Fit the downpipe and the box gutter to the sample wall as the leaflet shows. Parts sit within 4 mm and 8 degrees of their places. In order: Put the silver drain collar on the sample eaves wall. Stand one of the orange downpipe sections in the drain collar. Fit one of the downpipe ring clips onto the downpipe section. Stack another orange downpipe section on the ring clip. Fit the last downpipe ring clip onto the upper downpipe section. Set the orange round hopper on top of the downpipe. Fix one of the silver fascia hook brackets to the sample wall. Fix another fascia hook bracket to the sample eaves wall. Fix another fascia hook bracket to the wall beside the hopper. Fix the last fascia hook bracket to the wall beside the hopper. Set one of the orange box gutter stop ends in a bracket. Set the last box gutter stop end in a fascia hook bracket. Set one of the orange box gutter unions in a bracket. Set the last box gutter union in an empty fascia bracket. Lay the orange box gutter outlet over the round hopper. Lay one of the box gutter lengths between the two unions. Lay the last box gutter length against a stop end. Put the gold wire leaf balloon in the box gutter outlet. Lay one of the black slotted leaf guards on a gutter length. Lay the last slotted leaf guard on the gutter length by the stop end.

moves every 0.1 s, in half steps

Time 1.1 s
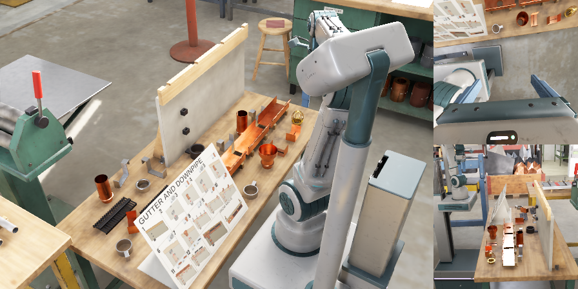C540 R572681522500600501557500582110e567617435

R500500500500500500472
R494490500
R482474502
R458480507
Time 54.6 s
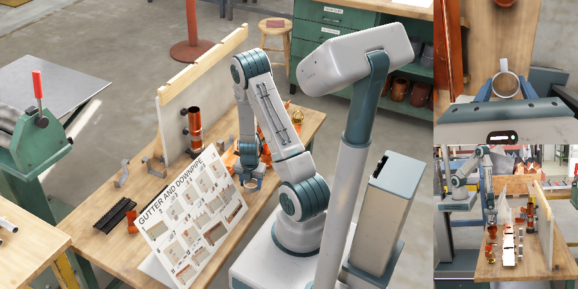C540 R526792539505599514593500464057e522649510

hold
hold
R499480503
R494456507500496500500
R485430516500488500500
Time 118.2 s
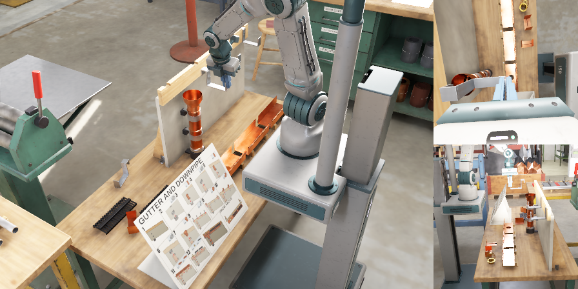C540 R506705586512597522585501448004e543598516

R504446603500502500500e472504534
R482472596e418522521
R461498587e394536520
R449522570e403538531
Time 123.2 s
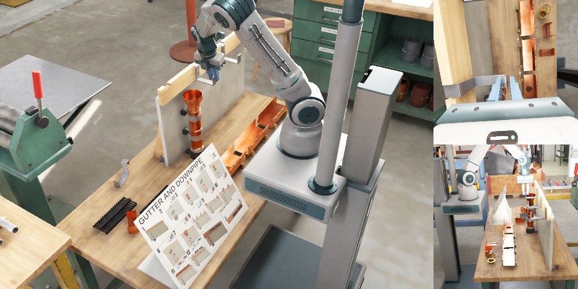C540 R492715615512596523585502447017e511613531

R492436484
R489440466500498500500
R487458435500494500500
R485490407500486500509
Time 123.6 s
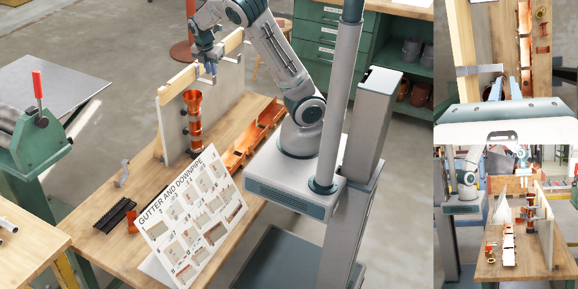C540 R490705605511597524586503450017e518608524

R482522398502478499500
R480546399500470500500
R477556402499462498500
R474560405499456498500
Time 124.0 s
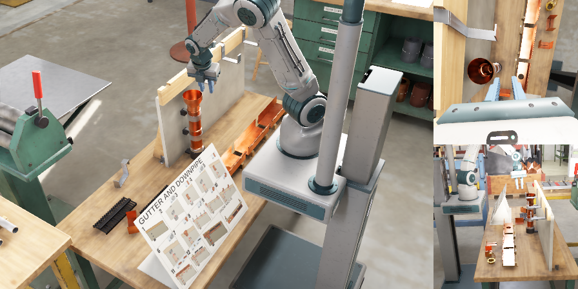C540 R485714585506596526595502470026e525605516

R468562407500452500500
R463564409498452501500
R456562414498452501500
R447562419500452500500
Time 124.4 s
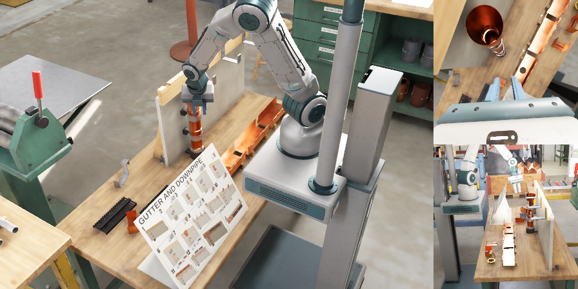C540 R477727567497596527600502503026e524606511

R436562425500452500500
R427564433498452501500
R419562440498452501500
R412558451498452501500
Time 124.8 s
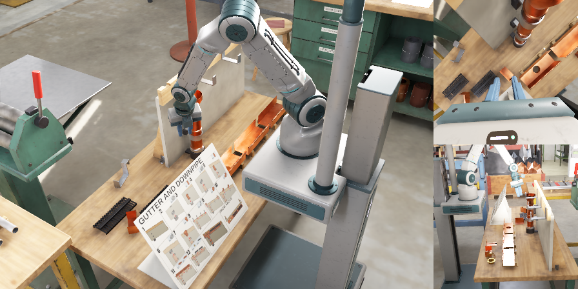C540 R462739554489596525593501536026e514612510

R405554460500450500500
R398552471500450500500
R394550479500452500500
R391548489498452501500
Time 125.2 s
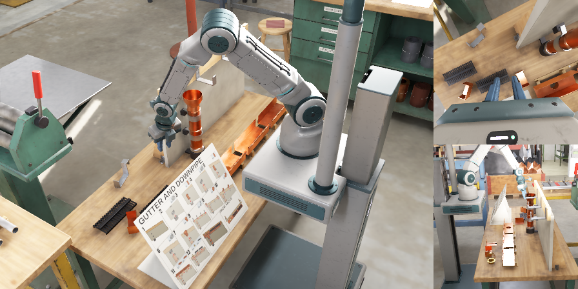C540 R441750549482596521576500565026e501622513

R391546493498452501500
R391544499498452501500
R390542502501452502500
R390544508501454502500
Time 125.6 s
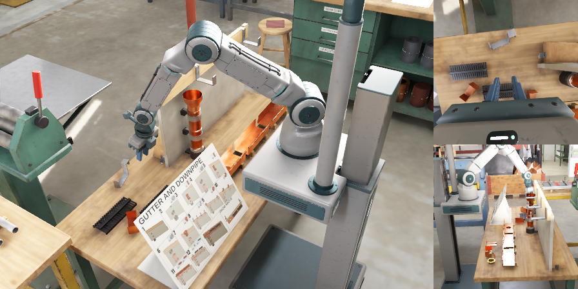C540 R420759548477596514550500586026e489634523

R391546510499458503500
R394548513498466501500
R399552514500474500500
R409554514501484502500
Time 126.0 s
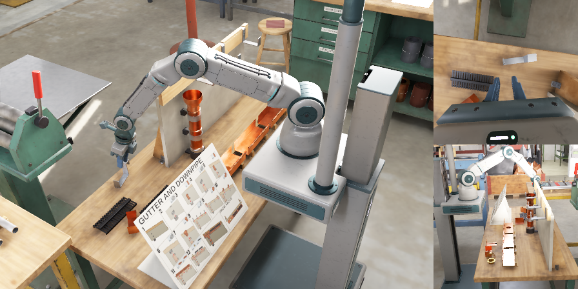C540 R399769550475596508530500595026e479651533

R426556512501492502500
R448550510501496502500
R471540508
R488526507
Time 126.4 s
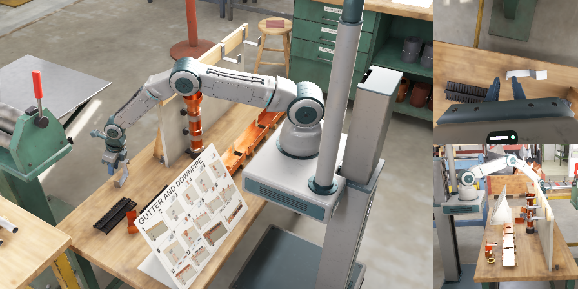C540 R390778552474596508527499596026e474668535

hold
hold
R500498500
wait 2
R500514500
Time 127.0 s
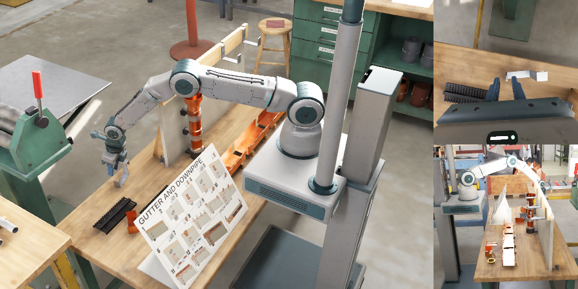C540 R389779552474596508527499596026e473669536

R500532500
R500552500502502499500
R498560501
R501560502
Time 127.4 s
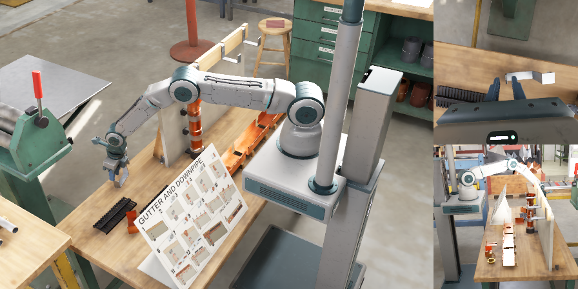C540 R389786552474596509528499596026e472677535

R501554502500500500500
R501542502
R500530500
R500514500
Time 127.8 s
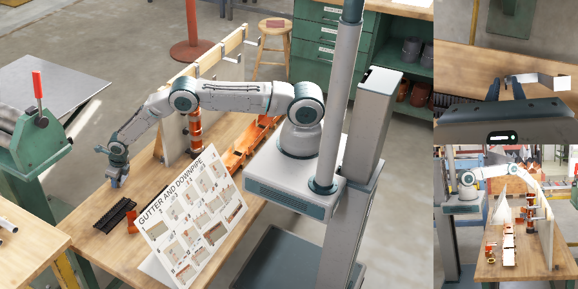C540 R389796552475596509528499596026e471685536

hold
hold
R500500500500500500474
hold
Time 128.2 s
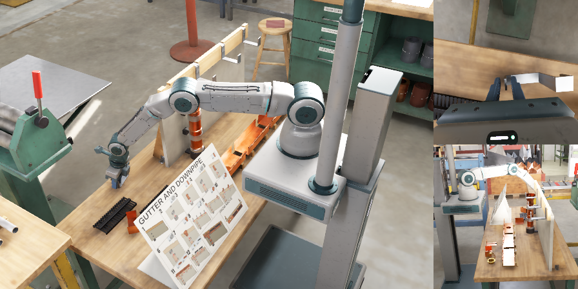C540 R389798552474596509528499596008e471685535

R501500502
hold
R501498502
R500490500
